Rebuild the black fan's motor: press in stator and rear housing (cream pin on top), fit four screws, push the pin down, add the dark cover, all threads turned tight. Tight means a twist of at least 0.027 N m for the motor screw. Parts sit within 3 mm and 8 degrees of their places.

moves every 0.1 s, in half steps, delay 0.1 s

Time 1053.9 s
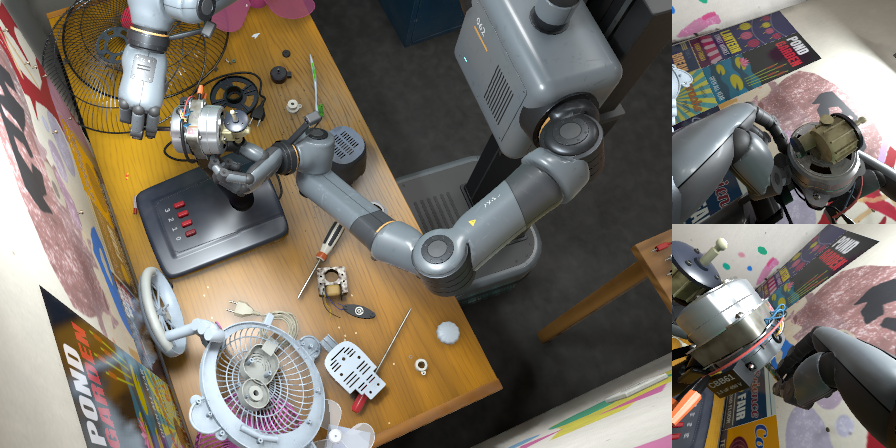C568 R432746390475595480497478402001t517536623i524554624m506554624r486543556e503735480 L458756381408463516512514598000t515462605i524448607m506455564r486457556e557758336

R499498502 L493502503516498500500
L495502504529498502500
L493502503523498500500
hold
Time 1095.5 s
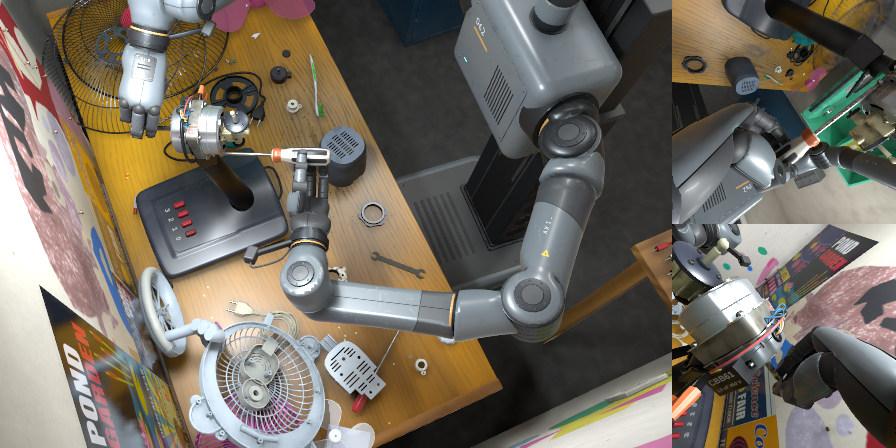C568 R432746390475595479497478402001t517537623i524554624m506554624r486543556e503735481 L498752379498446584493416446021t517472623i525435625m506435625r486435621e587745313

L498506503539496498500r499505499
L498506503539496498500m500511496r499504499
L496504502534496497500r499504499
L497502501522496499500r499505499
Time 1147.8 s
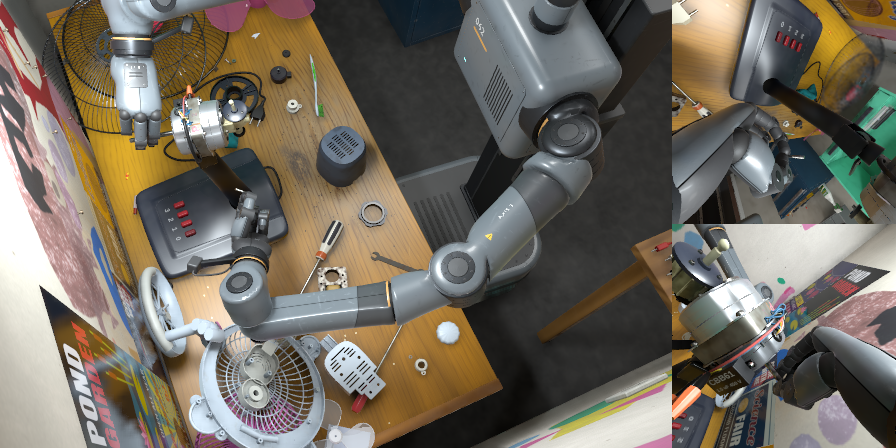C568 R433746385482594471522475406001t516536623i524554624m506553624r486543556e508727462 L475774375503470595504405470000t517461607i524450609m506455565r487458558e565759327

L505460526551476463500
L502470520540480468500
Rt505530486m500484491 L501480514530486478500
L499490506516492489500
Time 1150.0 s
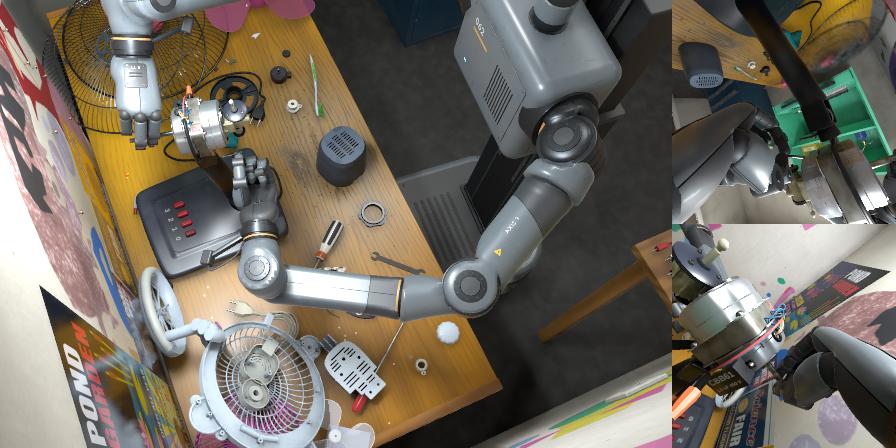C568 R433746385482594471522475406001t517536623i524554624m506553624r486543556e508727461 L470759386474441576484425436000t517461607i524450609m506455565r487458558e568764327

L494490510
L494490510
L495492509
L497494505
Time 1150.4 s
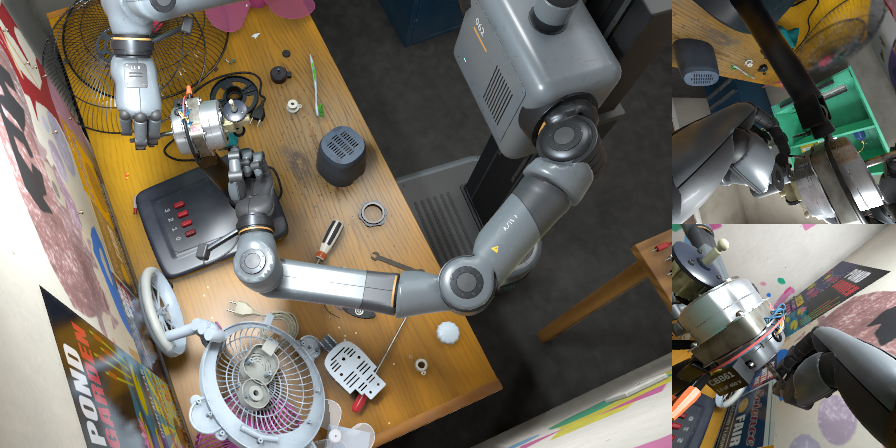C568 R433746385482594471522475406001t517536623i524554624m506553624r486543556e508727461 L468757388474441576484425436000t517461607i524450609m506455565r487458558e566763328

hold
hold
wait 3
L503498499
hold
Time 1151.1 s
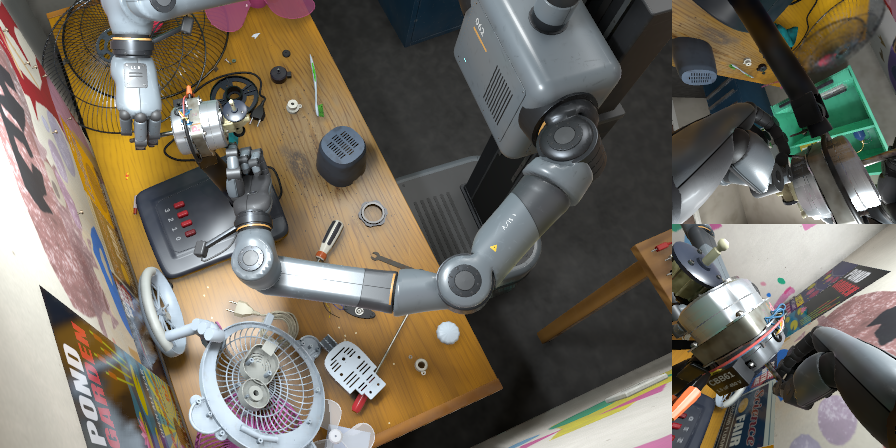C568 R433746385482594471522475406001t517536623i524554624m506553624r486543556e508727461 L468757388474441576484425436000t517461607i524450609m506455565r487458558e566763328

hold
hold
L502494497501500498500
L501492494
hold
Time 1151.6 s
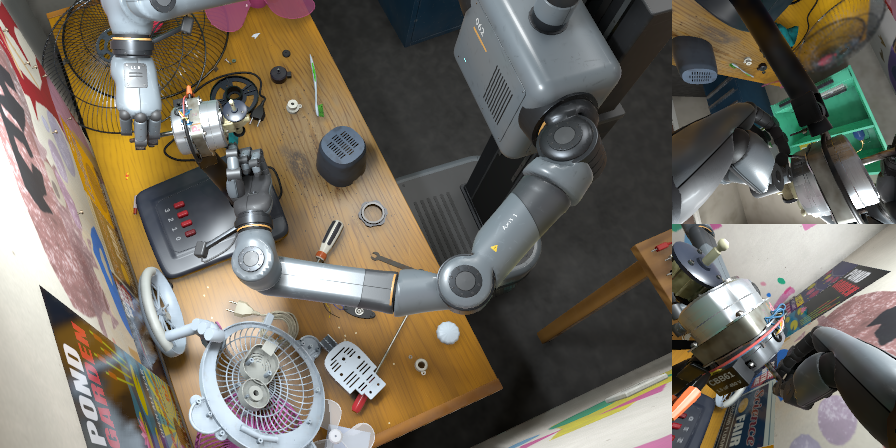C568 R433746385482594471522475406001t517536623i524554624m506553624r486543556e508727461 L468756388474441576483425436000t517461607i524450609m506455565r487458558e566763328

Lt502497499i500504497
hold
hold
L500498500500498500500
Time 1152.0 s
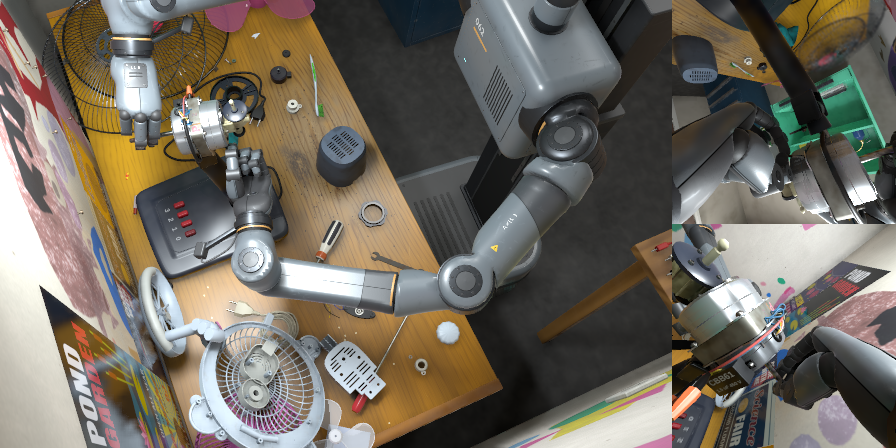C568 R433746385482594471522475406001t517536623i524554624m506553624r486543556e508727461 L468756387474441576483425436000t517461607i524450609m506455565r487458558e566763328

L500498500497498501500
L498498499
L497496498
L497498498
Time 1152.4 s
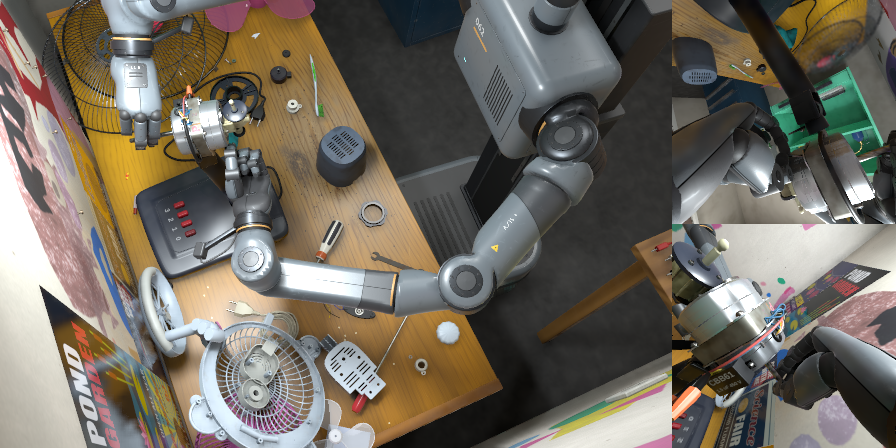C568 R433746385482594471522475406001t517536623i524554624m506553624r486543556e508727461 L467756387473442577484424437000t517461607i524450609m506455565r487458558e566762328

L497498498501500498500
L498496496501504494500
L499494495505508489500
L499492495507514481500
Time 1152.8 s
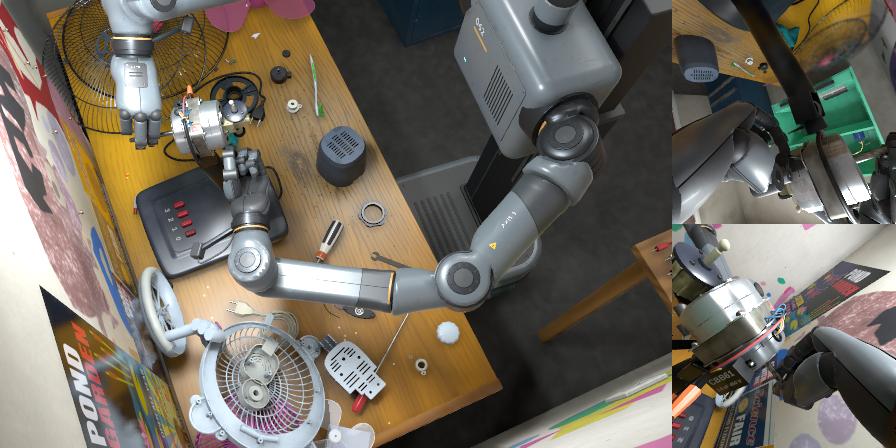C568 R433746386482594471522476406001t517536623i524554624m506553624r486543556e508727462 L467755387473442577479426436000t517461607i524450609m506455565r487458558e564762329

L500490496507520474500
L503490495509522470500
L501490494508522472500
L500492496507518476500
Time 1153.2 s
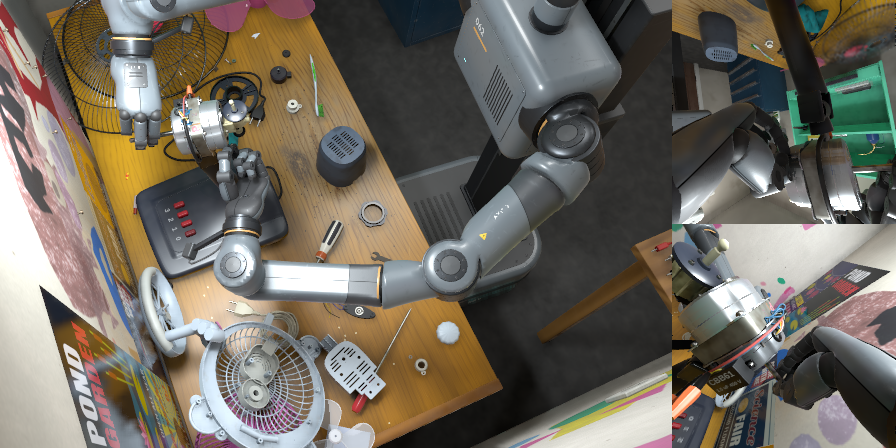C568 R433746385482594471522476406001t517536623i524554624m506553624r486543556e508727462 L467754385472443578455437437000t517461607i524450609m506455565r487458558e558760335

L499494497507514481500
L499496497505508489500
hold
hold
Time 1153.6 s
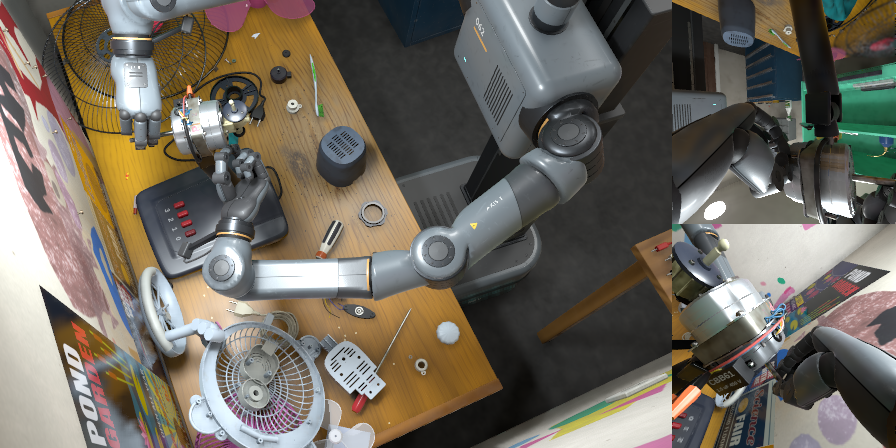C568 R433746385482594471522476406001t517536623i524554624m506553624r486543556e508727461 L466753385472444578445443439000t517461607i524450609m506455565r487458558e555759338

hold
L493500500t502498499
L488500500t502499500i500503498m500501501r500500501
L488500500m500501502r500501502
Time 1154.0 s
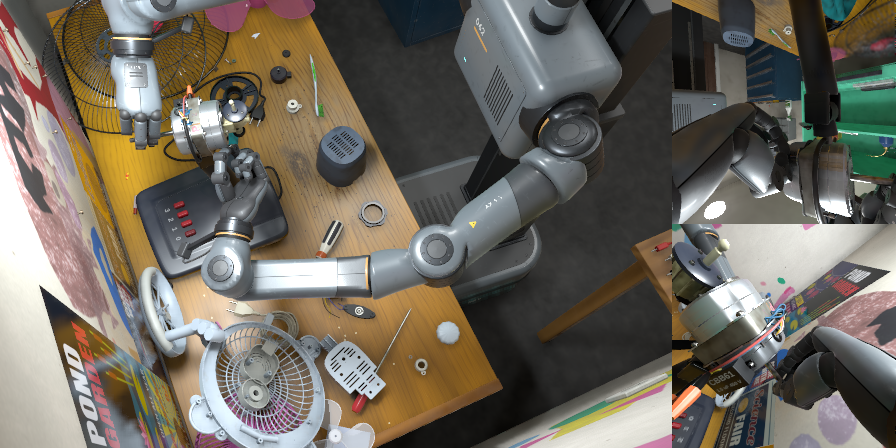C568 R433746385482594472522476406001t517536623i524554624m506553624r486543556e508727461 L465753385472443578445443439000t516461607i524450609m506455566r487458558e554759340

L488500500
L490500501m500500502r500501502
L491500499i500502498m500500502r500500502
L493500500500500500500r500500502
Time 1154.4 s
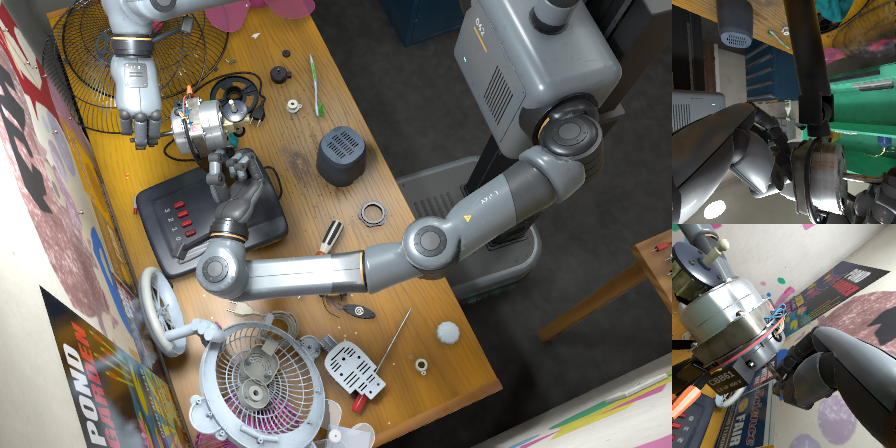C568 R433746385482594472522476406001t517536623i524554624m506553624r486543556e508727462 L464753384472443578445443439000t517461607i524450609m506456568r487459561e552759343

L495502501m500500502
L495500501t501500500
hold
Lr500500501
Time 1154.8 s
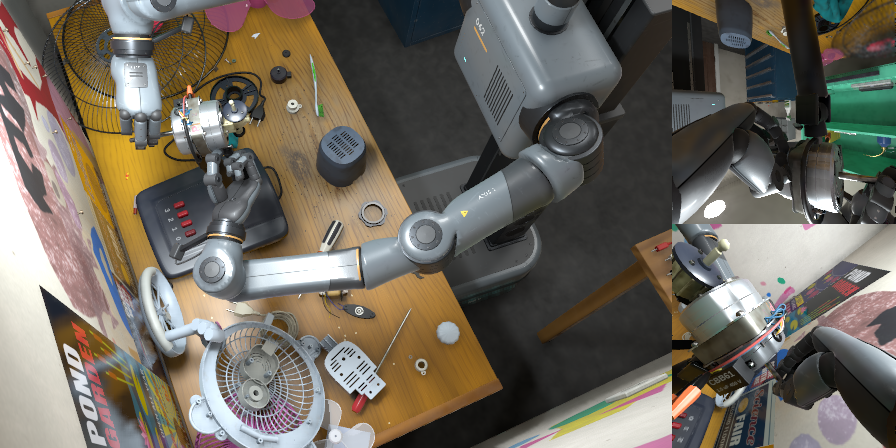C568 R433746385482594471522476406001t517536623i524554624m506553624r486543556e508727462 L463753384472443578445443439000t516461607i524449609m506456570r487459562e550759345

hold
hold
L499500502500498504500t501500500i500501499
L499500502498496508500t501500500i500500501r500500499
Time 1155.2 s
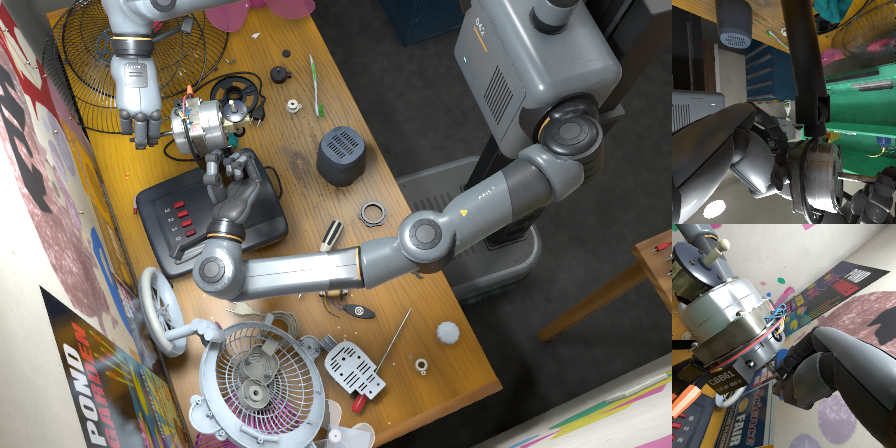C568 R433746385482594471522476406001t517536623i524554624m506553624r486543556e508727462 L463753384472443578446443439000t516461607i524449609m506456570r487459563e551759344

L499500502497492512500t500501500i500499500
L499500502495488516500t500502500i500498500
L502500501495486520500t500503500i500497499
L502500501494484522500t500504501i500497500
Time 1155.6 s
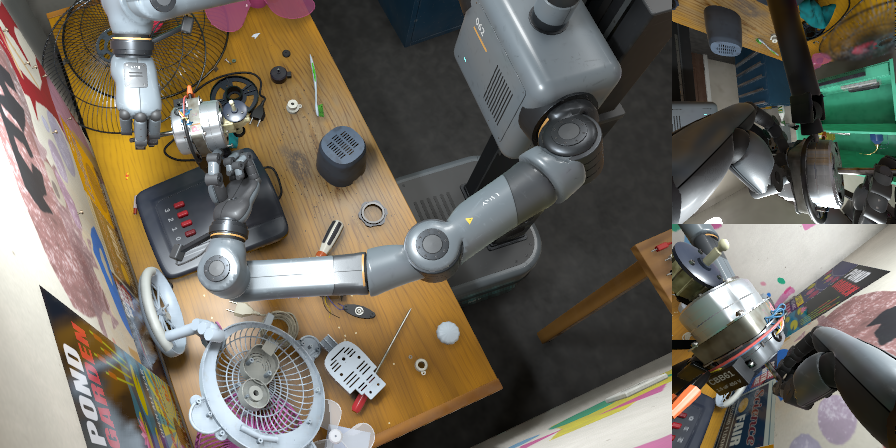C568 R433746385482594471522476406001t517536623i524554624m506553624r486543556e508727462 L462753384473442577457435437000t516462606i524447608m506456570r487459562e554759339

L502500501495484520500t501509501i501493500m500500502r500500502
L502498501494486517500t502509501m500500503r500501503
R503498499 L503498499495492511500t502509501m500500503r500501504
Lm500500503
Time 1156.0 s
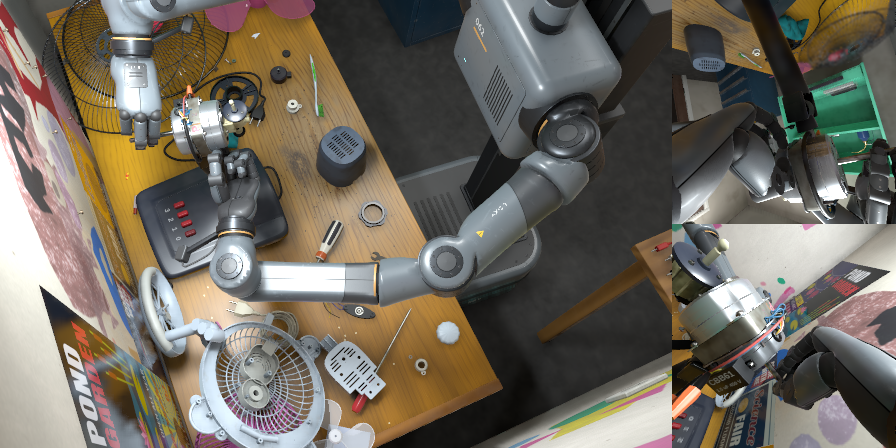C568 R433746385482594471522476406001t517536623i524554624m506553624r486543556e508727462 L463753384473442577472428436006t517471607i525441608m506456573r487460565e559760334

Lt501504501i500499500r500500502
L501500503t501502501
Lt501500501
hold
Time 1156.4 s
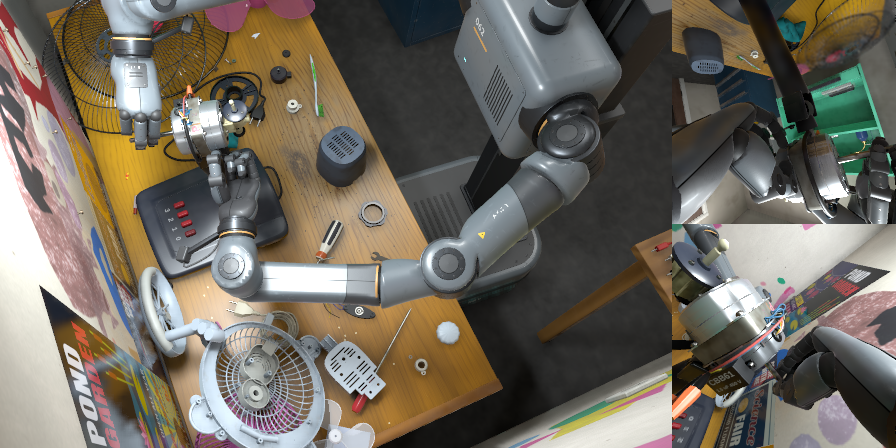C568 R433746385482594471522476406001t517536623i524554624m506553624r486543556e508728462 L463754384473442577472428436009t517473607i525440608m506456575r487460567e559760334

Lt501499501
Lt501499501
Lt501498500
hold
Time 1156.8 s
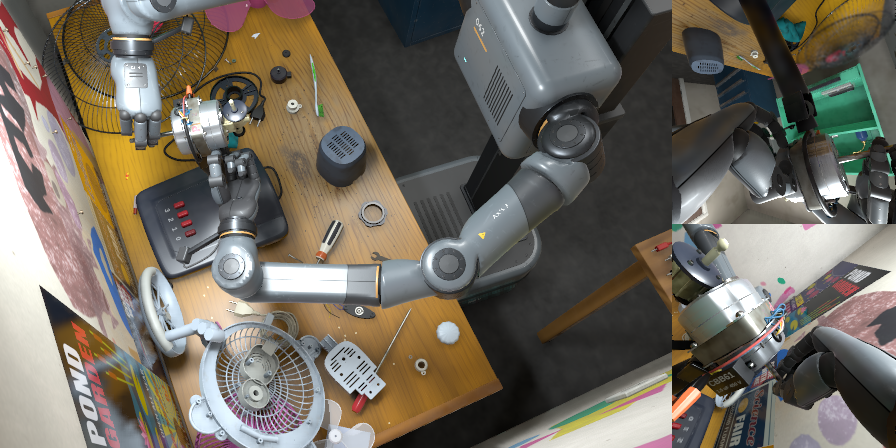C568 R433746385482594471522476406001t517536623i524554624m506553624r486543556e508728462 L463754384473442577473428436008t517472608i525440608m506456575r487460567e559760334

Lt501498500
Lt500498500
L502504497t500499500
L510520483t500497500i500499501e507500492
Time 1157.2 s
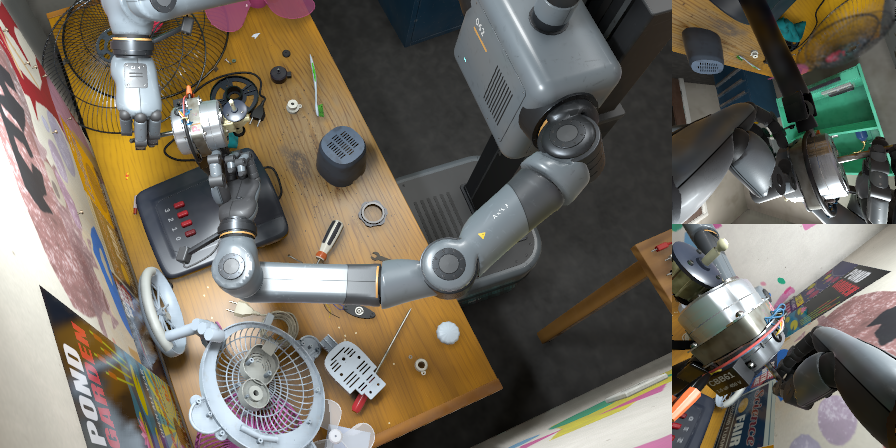C568 R433746385482594471522475406001t517536623i524554624m506553624r486543556e508728462 L463754384473442577473428436006t517470608i525440608m506456575r487460567e559760334

L520534468499498497500
L526542457499494490500i500499500
L529544457496488476500
L530542462493480458500t500501500
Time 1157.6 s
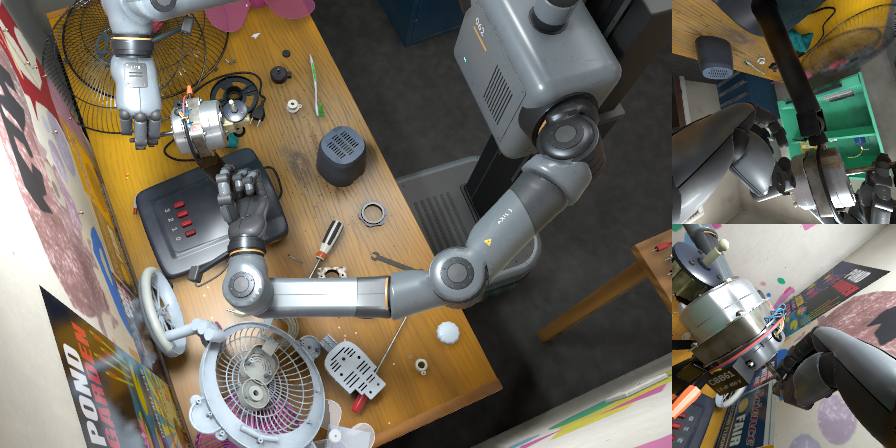C568 R433746385482594471522476406001t517536623i524554624m506553624r486543556e508728462 L467763376464446576469430436004t517468608i525439609m506456575r487460567e566762327

R503498499 L533538469492474448500t500501500
L535538477490472443500
L534540483490472443500
L533542487490472443500
